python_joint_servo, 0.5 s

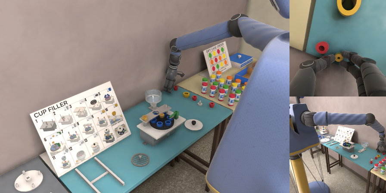R joints 89 42 -122 59 -53 12 2, 949 -569 25, 14 0 -99, -34 94 -5, 14, tips 0 -19 176, 15 20 177, -15 16 177. Torso joints 796. Base. Camera -128 696 961, 62 -59 -52, -69 -72 -1
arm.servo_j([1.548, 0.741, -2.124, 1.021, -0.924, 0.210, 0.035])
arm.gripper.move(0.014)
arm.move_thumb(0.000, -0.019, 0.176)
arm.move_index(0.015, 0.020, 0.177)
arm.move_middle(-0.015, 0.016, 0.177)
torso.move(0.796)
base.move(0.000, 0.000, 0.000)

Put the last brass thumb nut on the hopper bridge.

arm.servo_j([1.577, 0.757, -2.117, 1.053, -0.949, 0.200, 0.037])
arm.gripper.move(0.000)
arm.move_thumb(0.000, -0.002, 0.169)
arm.move_index(0.015, 0.007, 0.173)
arm.move_middle(-0.015, 0.004, 0.172)
